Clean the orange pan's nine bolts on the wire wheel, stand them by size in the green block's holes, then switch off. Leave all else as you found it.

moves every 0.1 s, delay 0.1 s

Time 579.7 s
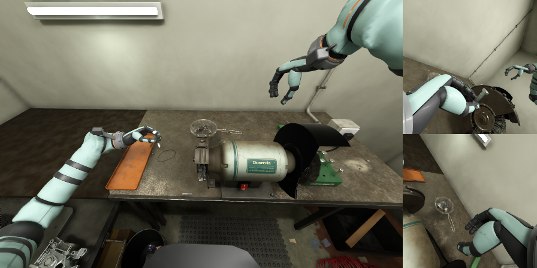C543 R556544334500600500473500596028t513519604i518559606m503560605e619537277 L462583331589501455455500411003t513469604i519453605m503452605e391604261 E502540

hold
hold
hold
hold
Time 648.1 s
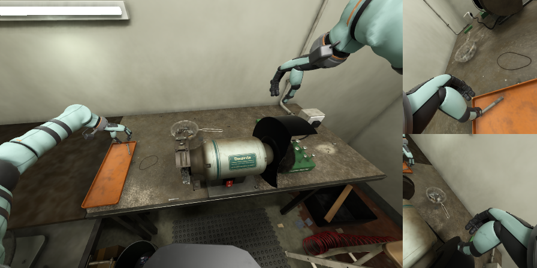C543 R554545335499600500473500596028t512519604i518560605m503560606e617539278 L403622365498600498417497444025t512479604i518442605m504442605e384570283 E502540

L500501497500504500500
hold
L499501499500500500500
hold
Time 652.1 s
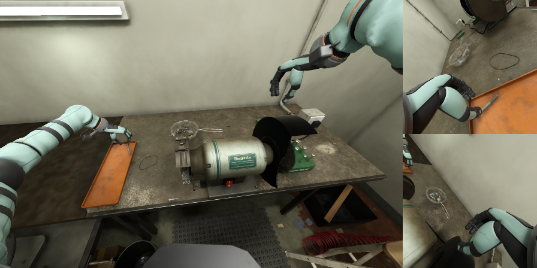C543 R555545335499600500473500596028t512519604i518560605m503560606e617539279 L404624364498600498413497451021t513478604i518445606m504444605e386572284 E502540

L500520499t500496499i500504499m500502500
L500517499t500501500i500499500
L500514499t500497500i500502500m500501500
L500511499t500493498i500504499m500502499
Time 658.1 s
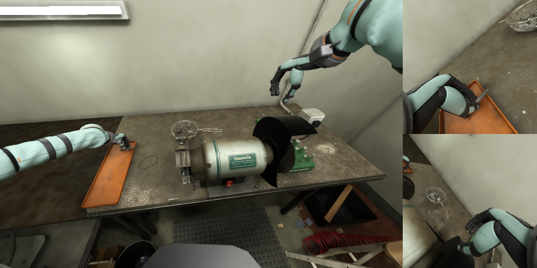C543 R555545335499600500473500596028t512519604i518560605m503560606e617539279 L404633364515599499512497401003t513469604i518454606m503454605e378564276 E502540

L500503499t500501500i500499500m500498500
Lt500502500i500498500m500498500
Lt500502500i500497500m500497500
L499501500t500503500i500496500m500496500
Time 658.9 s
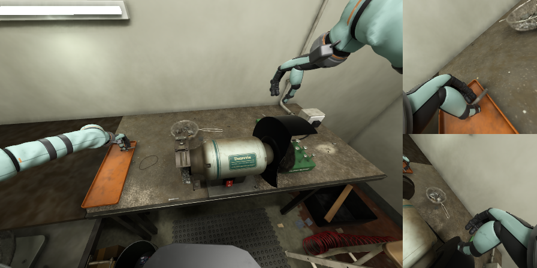C543 R555545335499600500473500596028t512519604i518560605m503560606e617539279 L404633364515599499512497401013t513474605i518448606m503449605e378564276 E502540

hold
Lt500496500i500505500m500503500
Lt500494500i500507499m500505500
L500500499t500494500i500507499
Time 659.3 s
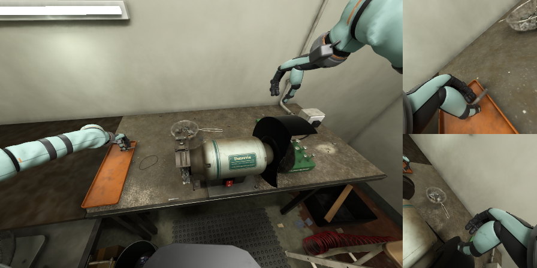C543 R554545335499600500473500596028t512519604i518560605m503560606e617539279 L404633364515599499512497401013t513473605i518448606m503449605e378564276 E502540

Lt500494500i500507500m500505500
Lt500499500i500501500
Lt501493497i500504498m501501499
Lt501487495i499506496m501502498
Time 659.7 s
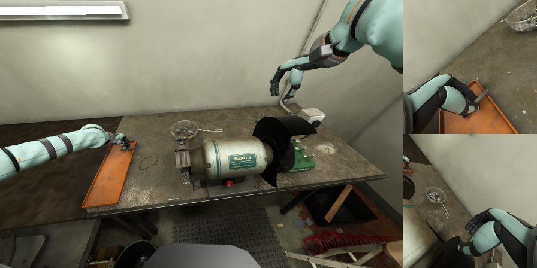C543 R555545335499600500473500596028t512519604i518560605m503560606e617539279 L404633364515599499512497401005t512471606i518453606m503453606e378564276 E502540

Lt502483494i499509496m501503498
Lt501485495m500504498
Lm500505498
Lt501487495
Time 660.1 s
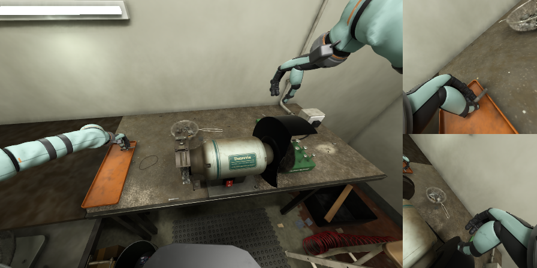C543 R554545335499600500473500596028t512519604i518560605m503560606e617539279 L404633364515599499512497401003t513468605i518453605m504453605e378564276 E502540

hold
hold
L500499499
L500496499
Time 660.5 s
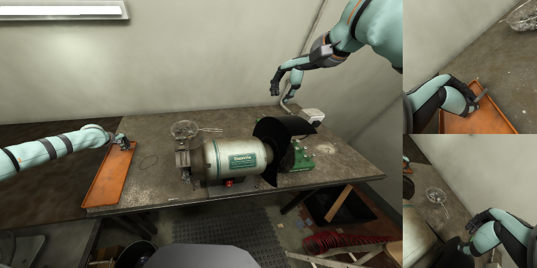C543 R554545335499600500473500596028t512519604i518560605m503560606e617539279 L404633364515599499512497401003t513469604i518453605m504453605e378564276 E502540

L499488499
L499482499
L500483499
L500487499
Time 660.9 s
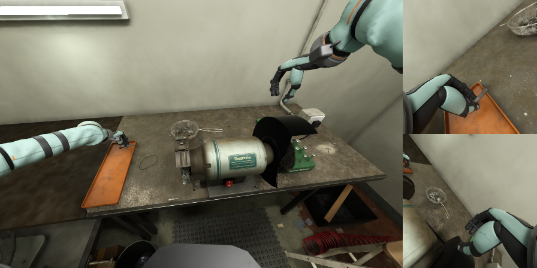C543 R554545335500600500473500596028t512519604i518560605m503560606e617539279 L404628364515599499512497401003t513469604i518453605m504453605e377562275 E502540

L500493499
hold
hold
hold
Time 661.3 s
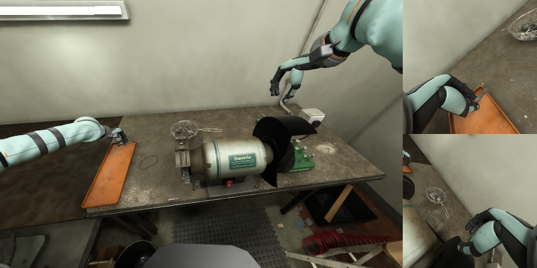C543 R554545335499600500473500596028t512519604i518560605m503560606e617539279 L404624364515599499512497401003t513469604i518453605m504453605e376560275 E502540

hold
hold
hold
hold
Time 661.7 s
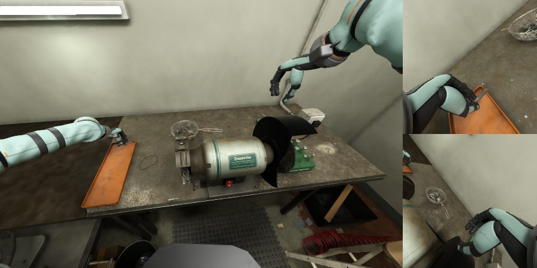C543 R555545335499600500473500596028t512519604i518560605m503560606e617539279 L404624364515599499512497401003t513469604i518453605m504453605e376560275 E502540

hold
hold
hold
hold
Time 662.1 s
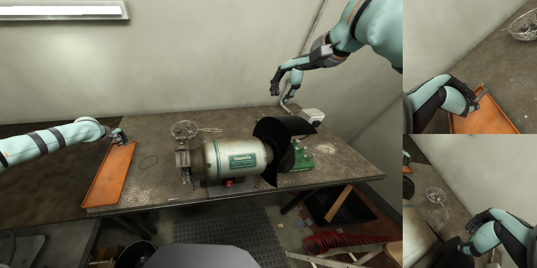C543 R554545335499600500473500596028t512519604i518560605m503560606e617539279 L404624364515599499512497401003t513469604i518453605m504453605e376560275 E502540

hold
hold
hold
hold
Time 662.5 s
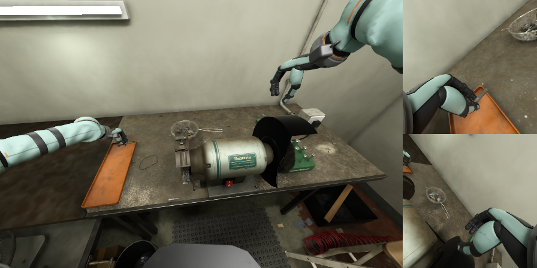C543 R555545335499600500473500596028t512519604i518560605m503560606e617539279 L404624364515599499512497401003t513469604i518453605m504453605e376560275 E502540

hold
L500504499
L500507500
L500511500
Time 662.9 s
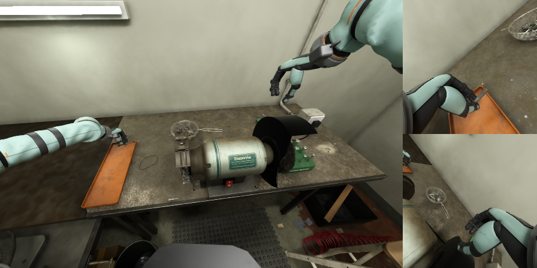C543 R555545335499600500473500596028t512519604i518560605m503560606e617539279 L404625364515599499512497401003t513469604i518453605m504453605e376560275 E502540

L499514499
L499515499
L500513499
L500509499
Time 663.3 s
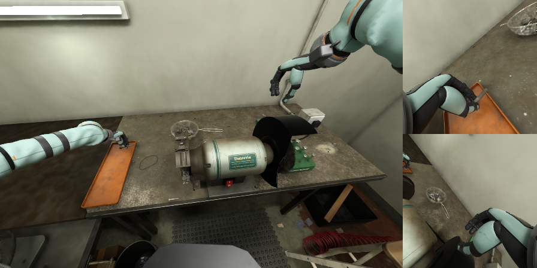C543 R554545335499600500473500596028t512519604i518560605m503560606e617539279 L404630364515599499512497401003t513469604i518453605m504453605e377563276 E502540

L499505499t503487495
L499503499
hold
L500501499
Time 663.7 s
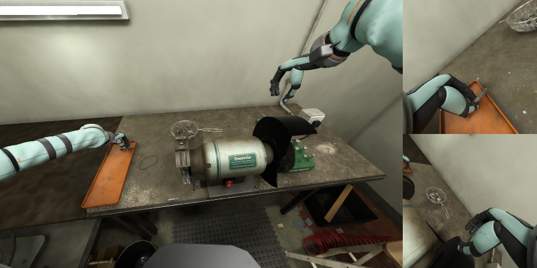C543 R554545335499600500473500596028t512519604i518560605m503560606e617539279 L404633364515599499512497401003t513469604i518453605m504453605e378564276 E502540

hold
hold
hold
Lt501490497i500507497m500503498
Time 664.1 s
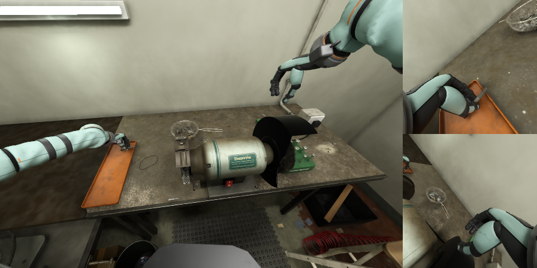C543 R554545335499600500473500596028t512519604i518560605m503560606e617539279 L404633364515599499512497401003t514469604i518453605m504453605e378564276 E502540

L500502499t500497499i500502499m500501499
Lt500501500i500499500m500499500
L499502499t500501500i499498500m500499500
Lt500501500i500498500m500498500
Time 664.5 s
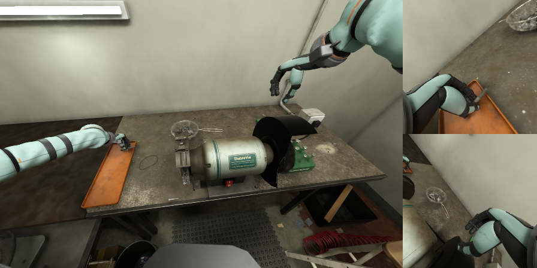C543 R554545335499600500473500596028t512519604i518560605m503560606e617539279 L404633364515599499512497401005t513470605i518453605m504453605e378565276 E502540

Lt500502500i500498500m500497500
Lt500503500i500497500m500497500
hold
Li500498500m500498500
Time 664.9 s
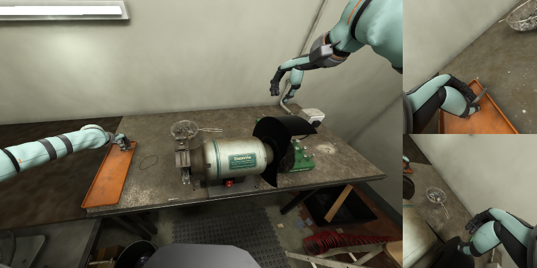C543 R555545335499600500473500596028t512519604i518560605m503560606e617539279 L404633364515599499512497401010t513472605i518450605m504450605e378565276 E502540

hold
hold
hold
Lt500496500i500503500m500502500
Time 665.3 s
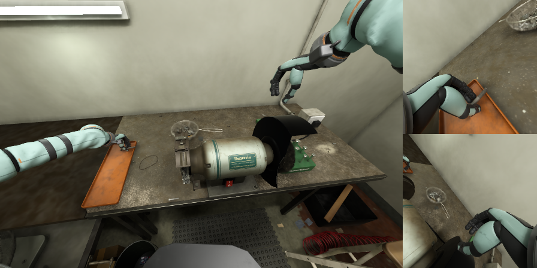C543 R554545335499600500473500596028t512519604i518560605m503560606e617539279 L404633364515599499512497401013t513474605i518448605m504448605e378565276 E502540

Lt500494500i500505500m500504500
Li500505500m500504500
Lt499494500i500506500m500505500
Lt500499499i500501499m500505500
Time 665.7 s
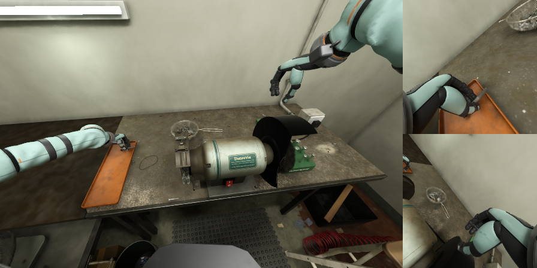C543 R554545335499600500473500596028t512519604i518560605m503560606e617539279 L404633364515599499512497401006t513470605i518451606m504451605e378565276 E502540

Lt500496499i500503499m500501500
Lt501491497i499506498m500501499
Lt501485495i499509497m500502498
Lt501484494i499510496m500503498
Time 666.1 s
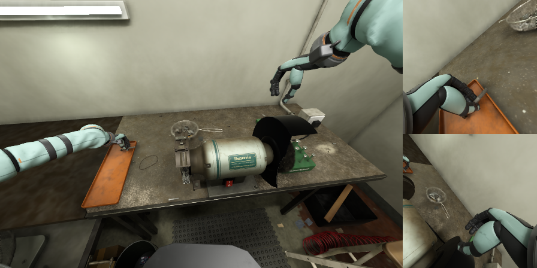C543 R554545335499600500473500596028t512519604i518560605m503560606e617539279 L404633364515599499512497401005t513470605i518452606m503452606e378565276 E502540

Lm500504498
hold
Li500510496
hold
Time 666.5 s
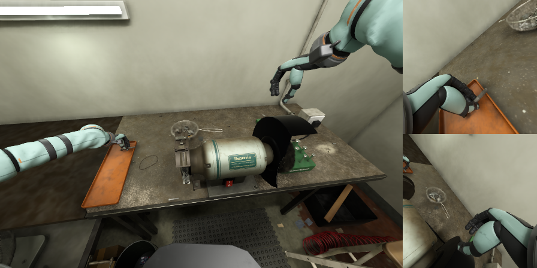C543 R554545335499600500473500596028t512519604i518560605m503560606e617539279 L404633364515599499512497401003t513468605i517453606m503452605e378565276 E502540

L500499500
L500496500
L500488499
L500482499
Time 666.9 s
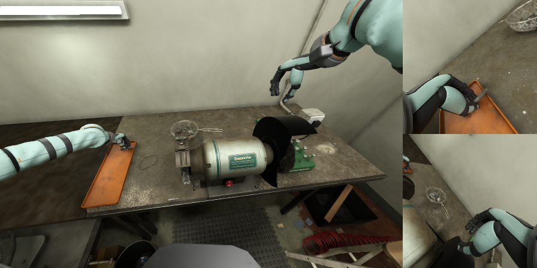C543 R554545335499600500473500596028t512519604i518560605m503560606e617539279 L404632364515599499512497401003t513468605i519453605m503452605e378564276 E502540

L500482499
L500487499e498485498
L500493499
hold
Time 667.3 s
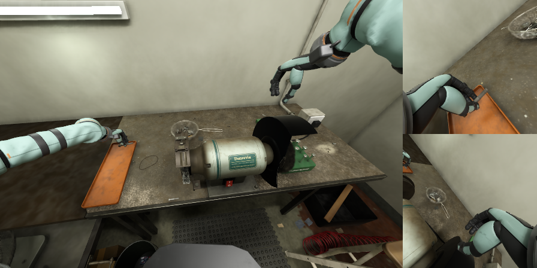C543 R555545335499600500473500596028t512519604i518560605m503560606e617539279 L404625364514599499512497401003t513468605i519453605m503452605e377560275 E502540

hold
hold
hold
hold
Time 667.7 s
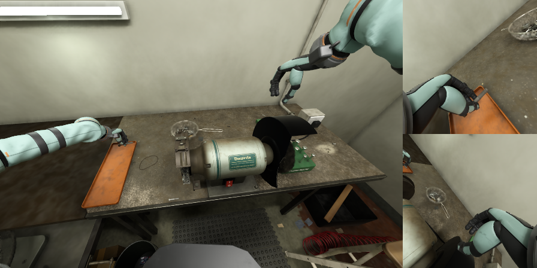C543 R554546335499600500473500596028t512519604i518560605m503560606e617539279 L404625364515599499512497401003t513468605i519453605m503452605e377559275 E502540

hold
hold
Lt502486495i498510496m501505497
hold
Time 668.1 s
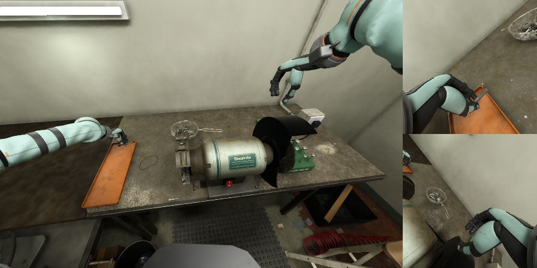C543 R554546335499600500473500596028t512519604i518560605m503560606e617539279 L404625364515599499512497401003t513468605i519453605m503452605e377559275 E502540

hold
hold
hold
hold
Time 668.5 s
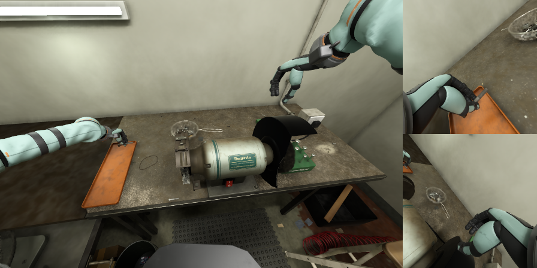C543 R555546335499600500473500596028t512519604i518560605m503560606e617539279 L404625364515599499512497401003t513468605i517453605m504453604e377559275 E502540

hold
hold
hold
hold
